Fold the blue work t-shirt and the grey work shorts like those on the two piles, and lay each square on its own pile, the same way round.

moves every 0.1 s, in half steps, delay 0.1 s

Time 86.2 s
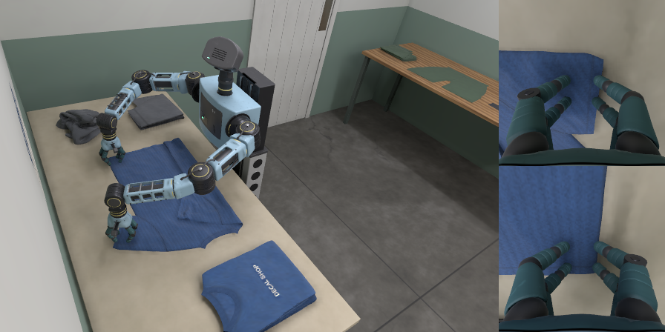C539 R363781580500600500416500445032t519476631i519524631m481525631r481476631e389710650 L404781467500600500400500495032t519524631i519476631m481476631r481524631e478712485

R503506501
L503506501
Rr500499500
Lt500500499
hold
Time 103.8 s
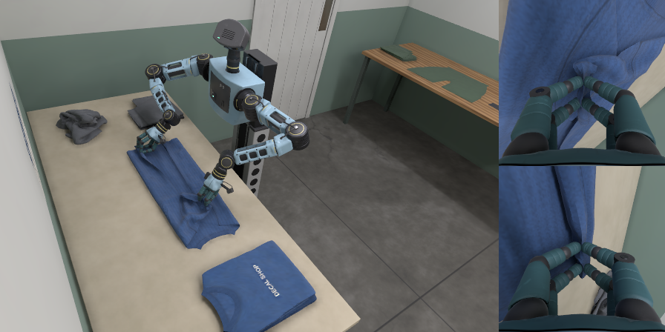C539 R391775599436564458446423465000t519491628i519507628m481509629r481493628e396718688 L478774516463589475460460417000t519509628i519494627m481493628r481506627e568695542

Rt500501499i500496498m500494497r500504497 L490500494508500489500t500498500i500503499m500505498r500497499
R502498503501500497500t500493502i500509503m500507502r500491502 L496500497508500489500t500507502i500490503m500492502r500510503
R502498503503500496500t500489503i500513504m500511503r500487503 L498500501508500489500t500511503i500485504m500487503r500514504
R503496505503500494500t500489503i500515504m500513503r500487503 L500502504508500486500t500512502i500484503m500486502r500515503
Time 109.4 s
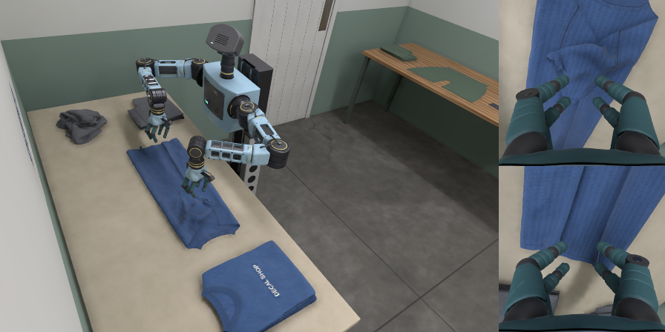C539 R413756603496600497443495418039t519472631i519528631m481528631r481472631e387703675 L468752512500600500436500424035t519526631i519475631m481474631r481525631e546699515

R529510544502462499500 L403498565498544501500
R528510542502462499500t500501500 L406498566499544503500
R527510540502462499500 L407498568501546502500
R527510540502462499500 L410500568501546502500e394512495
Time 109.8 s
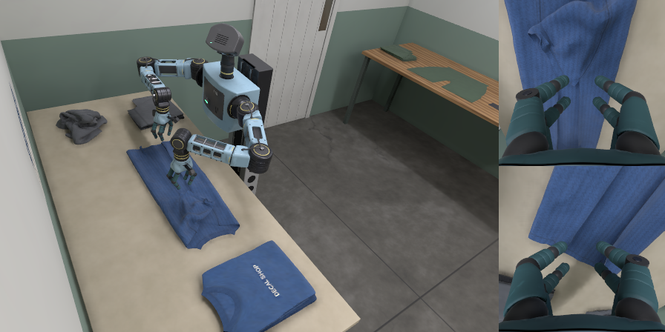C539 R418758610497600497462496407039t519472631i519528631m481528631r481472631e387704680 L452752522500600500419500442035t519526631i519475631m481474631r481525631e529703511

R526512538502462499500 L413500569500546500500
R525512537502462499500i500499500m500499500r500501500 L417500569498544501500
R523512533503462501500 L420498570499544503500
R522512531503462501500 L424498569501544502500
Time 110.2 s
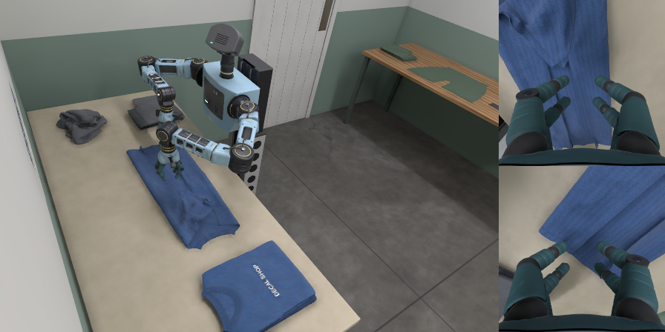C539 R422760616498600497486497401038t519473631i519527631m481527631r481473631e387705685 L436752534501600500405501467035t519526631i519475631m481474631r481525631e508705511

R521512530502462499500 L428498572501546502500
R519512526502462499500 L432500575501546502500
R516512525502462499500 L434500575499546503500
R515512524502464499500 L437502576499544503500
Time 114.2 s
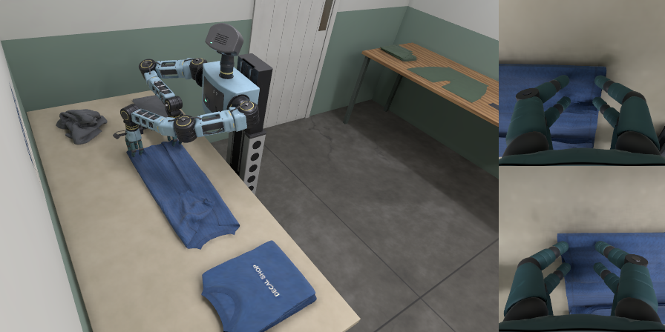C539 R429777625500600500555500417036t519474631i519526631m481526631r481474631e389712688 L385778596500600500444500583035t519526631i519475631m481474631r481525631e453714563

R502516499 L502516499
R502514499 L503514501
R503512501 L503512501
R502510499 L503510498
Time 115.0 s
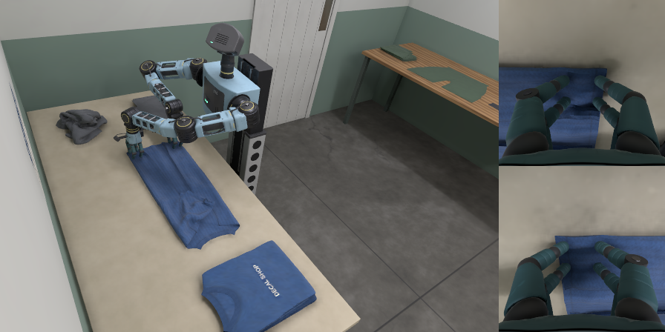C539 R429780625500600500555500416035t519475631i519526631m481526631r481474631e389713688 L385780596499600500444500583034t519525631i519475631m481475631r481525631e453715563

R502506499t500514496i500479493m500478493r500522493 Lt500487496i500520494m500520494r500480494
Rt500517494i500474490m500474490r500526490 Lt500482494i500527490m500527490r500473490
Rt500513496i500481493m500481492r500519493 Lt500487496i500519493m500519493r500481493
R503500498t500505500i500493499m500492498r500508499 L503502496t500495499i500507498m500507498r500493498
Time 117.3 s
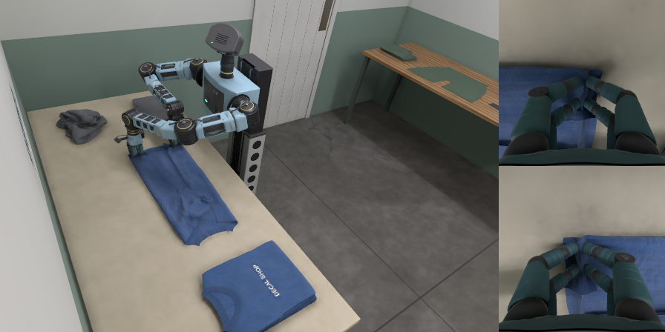C539 R431781622500600500555500417001t519489629i519507628m481508629r481491629e389715684 L386781594500600500444500583002t519511629i519493627m481492628r481509628e454715560

hold
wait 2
R503496498 L503496496
R503486498 L504486495
R504472495 L505472493
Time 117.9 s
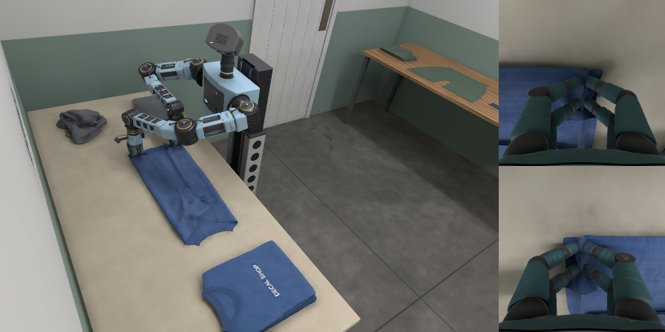C539 R431780622500600500555500417001t519489629i519507628m481508629r481491629e389714684 L386780593500600500444500583002t519511629i519493627m481492628r481509628e455715559

R507460492 L507460492
R510450490 L510450490
R511446487e493470479 L512444489
R514442483e493470474 L514440483
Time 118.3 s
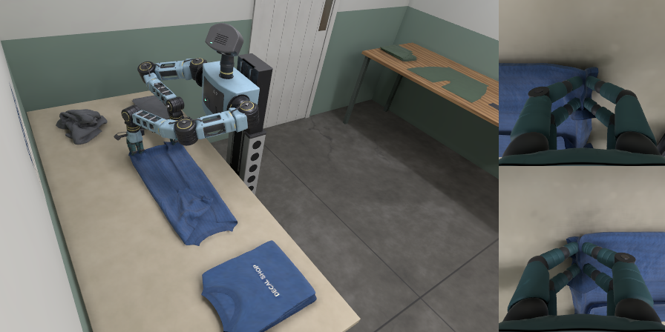C539 R432773621500600500555500416001t519489629i519507628m481508629r481491629e388711682 L387773592500600499444500583002t519511629i519493627m481492628r481509628e455712556

R516438480 L516436480
R519432473 L519432473
R522430470 L524430469
R525432466 L526430465
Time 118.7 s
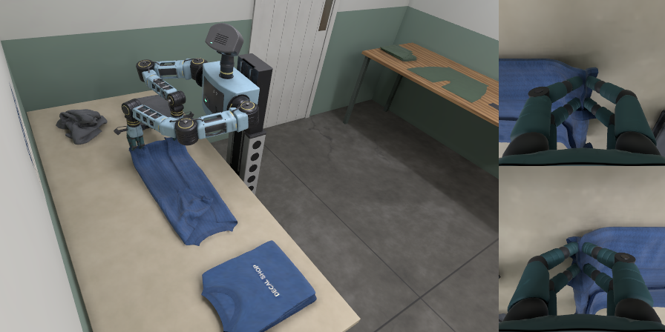C539 R434763617500600500555500416001t519489629i519507628m481508629r481491629e387707676 L390763588499600500444500583002t519511629i519493627m481492628r481509628e457707550

R527434462 L527434462
R527440462 L527438462
R528444464 L527444462
R528448464 L527446462
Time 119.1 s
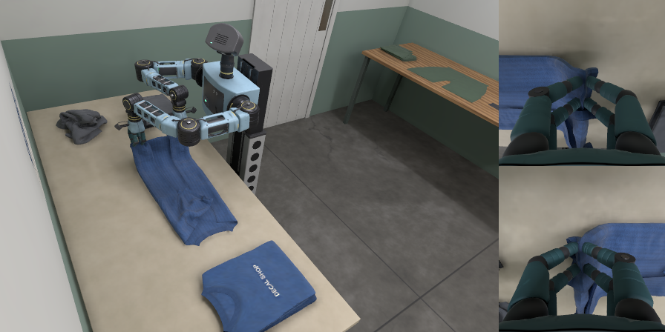C539 R438753612500600500555500417001t519489629i519507628m481508629r481491629e387703669 L393754583499600500444500583002t518511629i519493627m481492628r481509628e459704545

R528450464 L530450463
R529454461 L529454461
R529458461 L529458461
R525468466 L525468466
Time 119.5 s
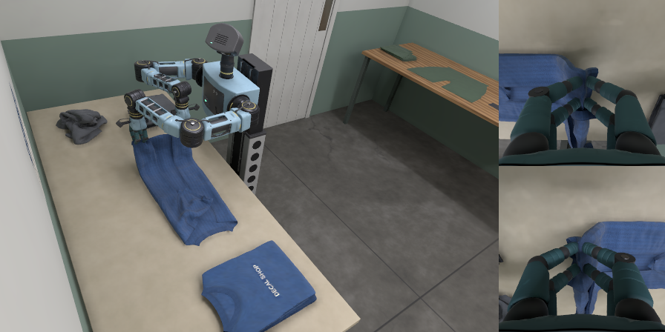C539 R442745605500600500555500417001t519489629i519507628m481508629r481491629e389700660 L398746577499600500444500583002t518511629i519493627m481492628r481509628e463701539

R519476473 L519474473
R514486483 L514484483
L508492493
hold
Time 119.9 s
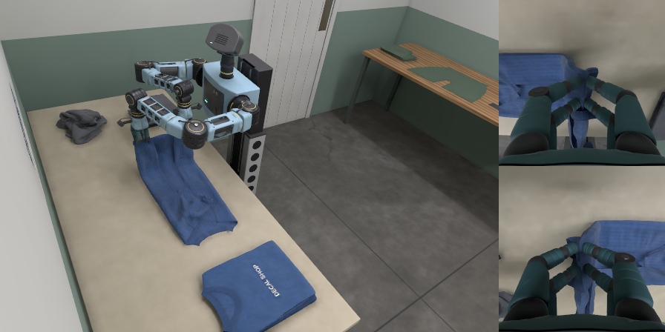C539 R445742601500600500555500417001t519489629i519507628m481508629r481491629e391697653 L400742572500600500444500583002t519511629i519493627m481492628r481509628e466699534

hold
hold
hold
hold
R501500502 L501500502
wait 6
B500501500
B500506500
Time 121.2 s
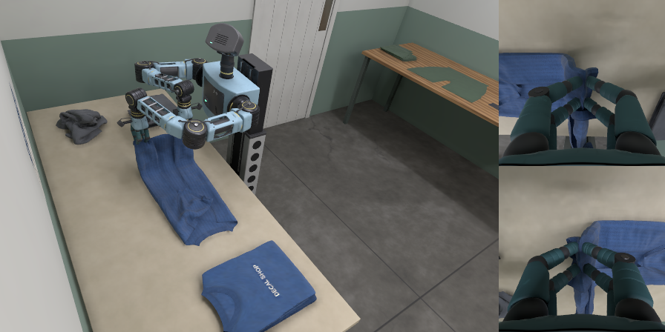C539 R445742601500600500555500417001t519489629i519507628m481508629r481491629e391697653 L400742572500600500444500583002t518511629i519493627m481492628r481509628e466699534

B500516500
B500527500
B500537500
B500546500
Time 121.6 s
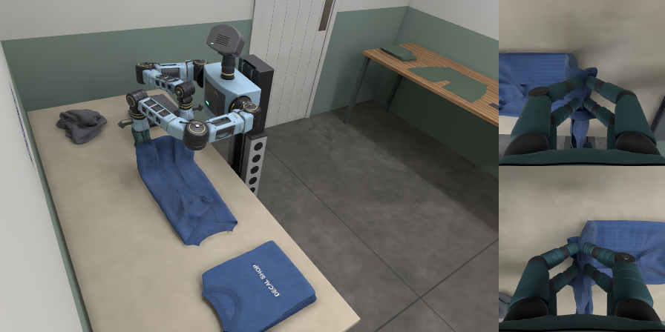C539 R449742595500600500555499417001t519489629i519507628m481508629r481491629e397697644 L404742566500600499444501583002t518511629i519493627m481492628r481509628e471699525

B499554500
B499560500
B500564500
B500566500
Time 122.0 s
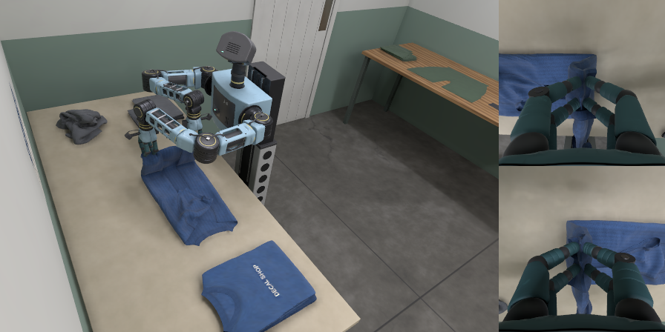C539 R462742575500600500555500417001t519489629i519507628m481508629r481491629e410697624 L417742546500600499444500583002t518511629i519493627m481492628r481509628e485699505

B499566500
B499564500
R502498503 B500561500
B500557500
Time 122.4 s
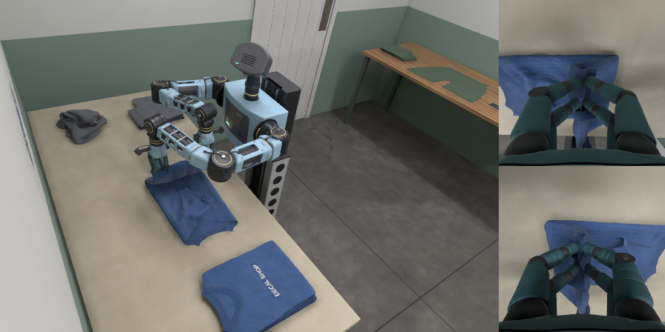C539 R478742551500600500555500417001t519489629i519507628m481508629r481491629e425697601 L433742522500600500444500583002t518511629i519493627m481492628r481509628e500699482

B500550500
B500542500
B500533500
B500522500
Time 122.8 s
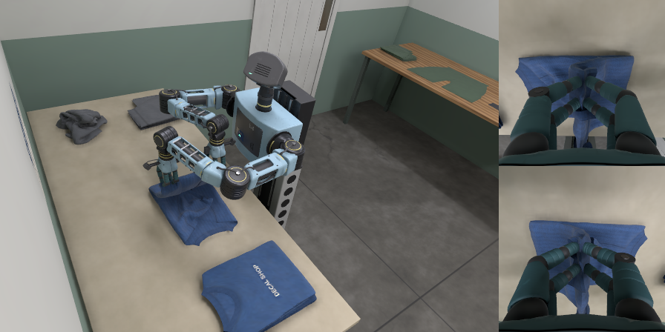C539 R488742533500600500555500417001t519489629i519507628m481508629r481491629e435697585 L444742505500600500444500583002t518511629i519493627m481492628r481509628e510699466

B500511500
hold
hold
hold
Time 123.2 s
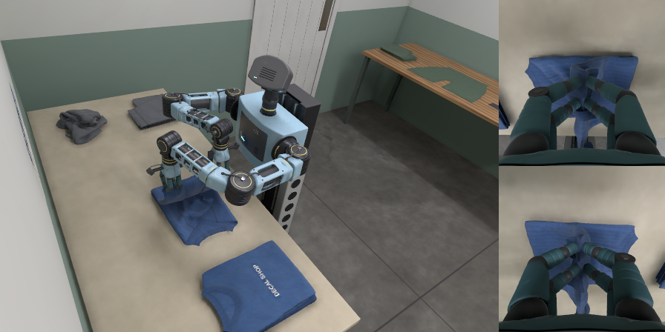C539 R490742530500600500555500417001t519489629i519507628m481508629r481491629e436697583 L446742502500600500444500583002t518511629i519493627m481492628r481509628e511699464

hold
hold
hold
hold
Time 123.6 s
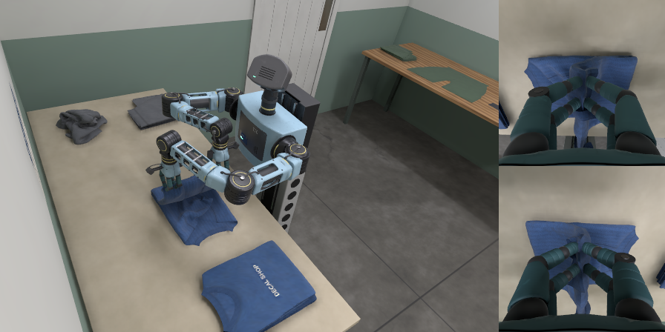C539 R490742530500600500555500417001t519489629i519507628m481508629r481491629e436697583 L446742502500600500444500583002t518511629i519493627m481492628r481509628e511699464

R501500502 L503500501
R504504495501500502500 L506504494503500501500
R509510488504500503500 L511510487505500504500
R518518479505500504500 L517518477508500507500
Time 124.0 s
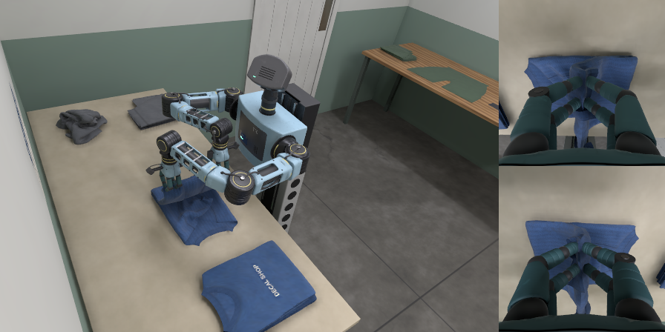C539 R491742530500600500555500417001t519489629i519507628m481508629r481491629e437697581 L446742501500600500444500583002t518511629i519493627m481492628r481509628e512700462

R522526470507500505500 L522524470512500509500
R526532465507500505500 L526530465515500510500
R527534462507500505500 L529532461517502509500r500462469
R529536461507500505500 L529534461517502509500
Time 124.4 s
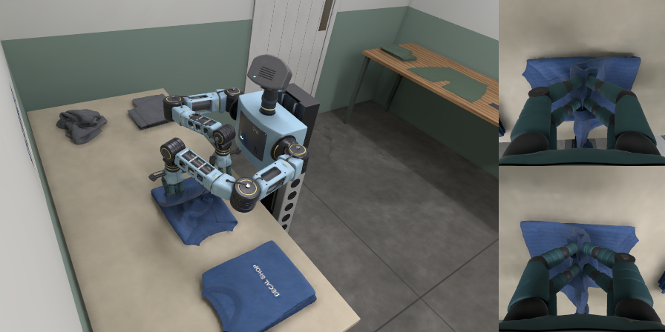C539 R494746525497600505555505417001t519489629i519507628m481508629r481491629e441698573 L449747496495600507445491583002t518511629i519494627m481492628r481509629e520704455

R529538461506500506500 L528536459517500509500
R531540460507500508500 L530540458517500511500
R530542458508500507500 L531542457517500511500
R530542456507500505500 L534542454518500513500
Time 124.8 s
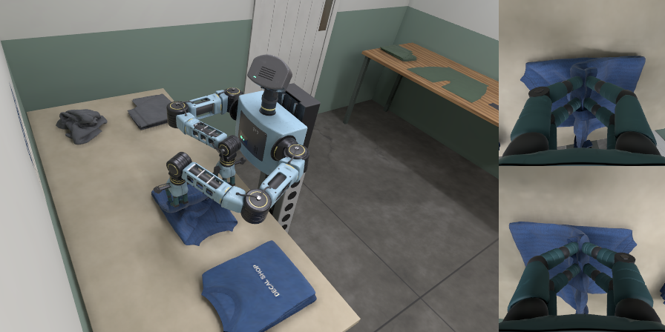C539 R498752519494599508555510417001t519489629i519507628m481508629r481490629e445700567 L453752491490598515446482582002t519512629i519494627m481492628r481509629e527708450

R530544456507500505500 L534544454518500513500
R531544457507500505500 L532544455518500513500
R531544460506500506500 L530546458518500513500
R528544464506500506500 L527544462518500513500
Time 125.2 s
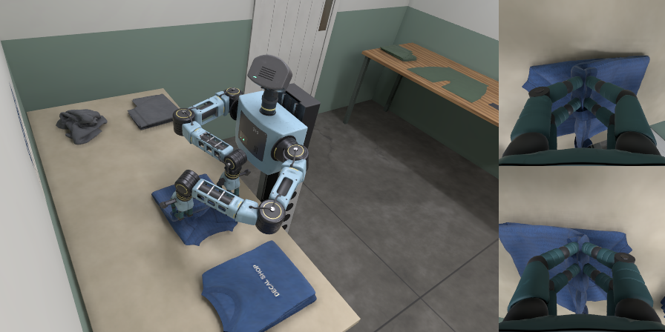C539 R502759512491599514554516418001t519489629i519507628m481508629r481490629e453702558 L458759483483595526447469579002t519512629i519494627m481493628r481510629e539713445

R526544465506500506500 L526546465517500511500
R523544467507500505500 L525546468516500512500
R522544470507500505500 L522544470516500512500
R519536476506500506500r500539468 L518538474515500510500
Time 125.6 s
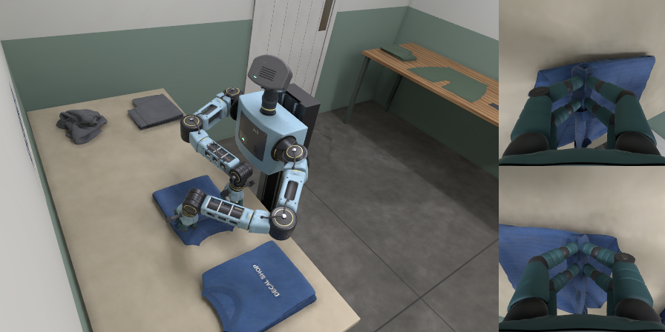C539 R507768505488597519554523419001t519489629i519506627m481508629r481490629e463706550 L462768477476590536450457575002t519512629i519494627m481493628r481510629e552717443

R514528483 L514530481511500508500i500534472
R509516491501500502500
hold
hold
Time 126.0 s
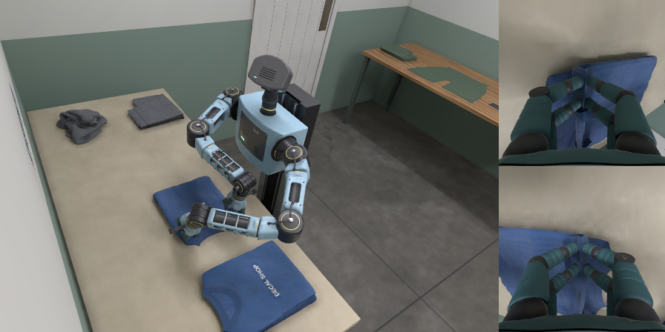C539 R509772502486597521553526419001t519489629i519506627m481508629r481490629e467708548 L464772473473587541452451573002t519512629i519495627m481493628r481510629e555719443

hold
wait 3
R500500504 L500498504
hold
hold
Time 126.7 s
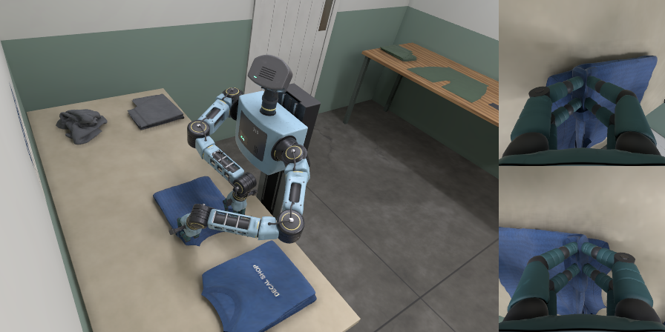C539 R509772502486597521553525419001t519489629i519506627m481508629r481490629e468708548 L465772473473587541452450573002t519512629i519495627m481493628r481510629e555719443

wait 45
Rt500524486i500467476m500466474r500536473 Lt500474484i500532475m500534473r500463471
Rt500522487i500470478m500468477r500534476 Lt500475486i500531478m500532476r500465474
Rt500521489i500472481m500470480r500532479 Lt500477487i500529480m500530478r500467477
Rt500512495i500484492m500482491r500520490 Lt500486494i500516492m500518490r500479489
Rt500498500i500503501m500502500r500500499 Lt500501500i500496502m500498501r500499500
R501498502497500499500t500493502i500512503m500510502r500492502 L501498502496500497500t500506502i500487504m500489503r500508502
R501500502494500497500t500490502i500515503m500514502r500488502 L500500500493500495500t500509502i500483504m500485503r500512502
R502500499491500496500t500491502i500514503m500513502r500488502 L502500499486500492500t500509502i500485503m500486502r500512502
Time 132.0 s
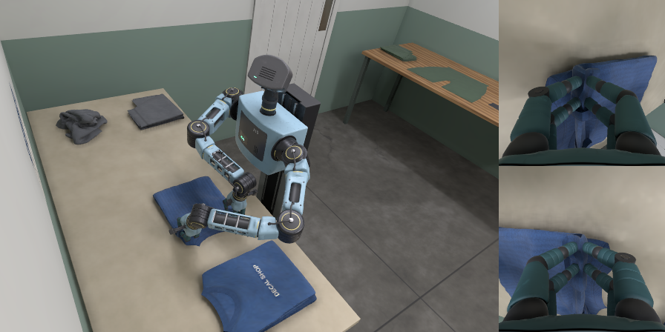C539 R509772502486597521553525419011t519485630i519512629m481513630r481486630e467708548 L465772473473587541452451573012t519515630i519488630m481487630r481513630e555719443

R503502498490500494500t500494500 L505502497485500490500t500506500i500491501m500491501r500508501
R506502494489500492500i500504500m500503500r500497500 L508500493483500489500i500497500m500497500
R508502493489500492500t500497500i500503500m500503500r500497500 L509500491483500489500t500503500i500498500m500497500r500503500
R509502491489500492500m500502500 L509500488483500489500t500502500m500498500
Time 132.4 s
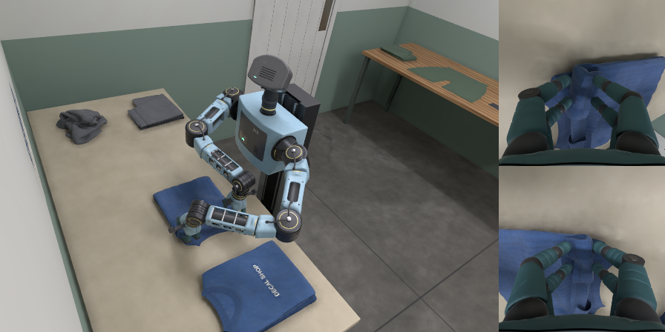C539 R510773501489598515554519418030t519477631i519523631m481523631r481477631e465709549 L465773472478592533450460577030t519523631i519477631m481477631r481523631e553717443

R509502488488500491500t500498500i500502500 L510502485482500487500t500502500i500498500m500498500r500502500
R512502484485500490500 L514500483478500485500
R518500479483500489500m500501500e490500508 L517500477474500482500m500499500r500501500
R523500471480500488500e498500501 L522498470469500481500
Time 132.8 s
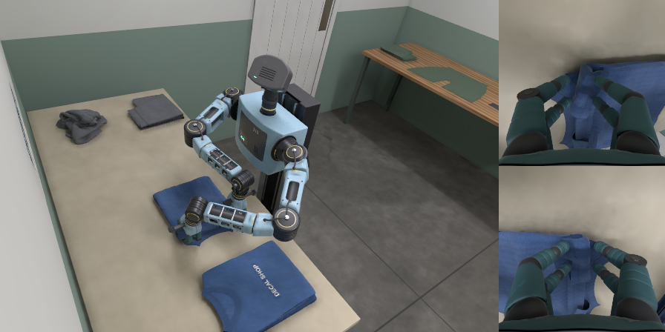C539 R511773499494599510555512417033t519475631i519525631m481525631r481475631e464709550 L467773470484595525447470580034t519525631i519475631m481475631r481525631e551716443

R526500465479500487500 L526500465469500481500
R527500462479500487500 L526498465468500479500
R525498466479500487500t500499500i500501500m500501500r500499500 L524500469468500479500t500501500i500499500m500499500r500501500
R518498474479500487500 L516498475469500481500
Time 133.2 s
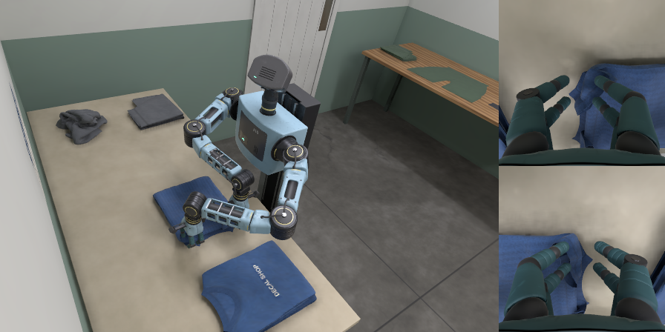C539 R516774492501600497555497416034t519475631i519525631m481525631r481475631e464710550 L471773463496600506445492583035t519525631i519475631m481475631r481525631e548714443

R512492484483500489500t500499500m500501500r500498500 L512492484474500482500t500501500i500498500m500499500r500502500
R508480493t500499500i500501500 L506478494t500501500i500499500
R503464498t500499500i500502500m500501500 L504462500t500501500i500499500m500499500
R503446501t500499500m500501500 L503444501t500501500i500499500
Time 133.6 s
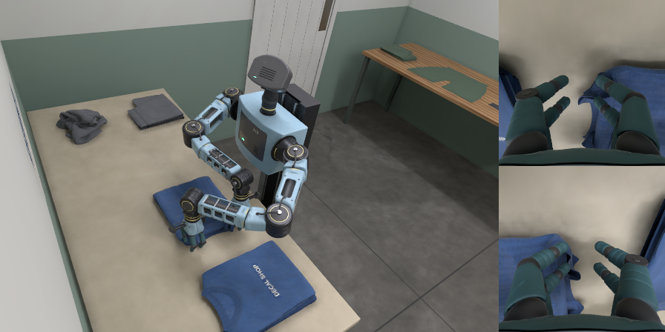C539 R518772489507599489555487417036t519474631i519526631m481526631r481474631e463711551 L473773460504600494445507583037t519526631i519473631m481474631r481527631e545713443

R501434502t500498500m500502500r500499500 L501434502t500502500i500498500m500498500r500501500
R500432504 L502432503t500501500
R496434509503500501500i500501500m500502500r500498500 L496434509501500502500t500501500m500498500r500502500
R490440519506500503500 L490438519504500503500t500501500
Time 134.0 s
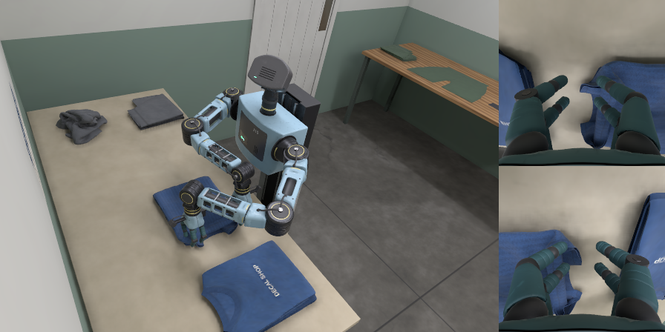C539 R518763489507599488554486417039t519472631i519528631m481528631r481473631e462707551 L474763460505600493445508583040t519528631i519472631m481472631r481527631e544709443

R480444534510500506500t500499500i500502500 L480442534505500504500t500502500i500499500m500498500
R468448550511500508500m500501500e473466517 L469446551506500503500m500499500
R459450566511500508500t500498500i500502500m500502500r500498500 L457448567506500503500i500498500m500499500r500502500
R449450581511500508500t500499500 L449452581506500503500m500499500
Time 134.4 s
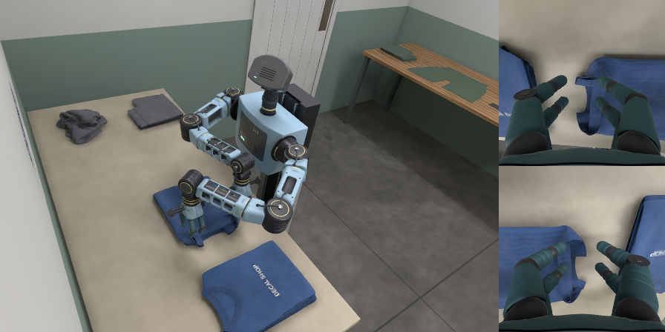C539 R514753494504600493555492417042t519471631i519529631m481529631r481471631e458701554 L470753465503600496445505583042t519530631i519471631m481471631r481529631e539706444

R446456585511500508500t500499500 L446456585506500503500t500501500
R451464577510500506500 L453464576505500504500m500499500
R464474559 L464474559
R478486535 L481484536
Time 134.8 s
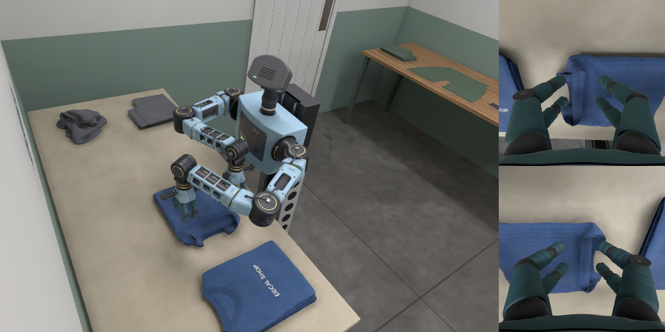C539 R506746507501600498555498417044t519470631i519530631m481530631r481470631e450698561 L462746478501600499445501584044t519530631i519470631m481470631r481530631e529704449

R491494517504500503500
L499498507503500501500
L501498502
hold
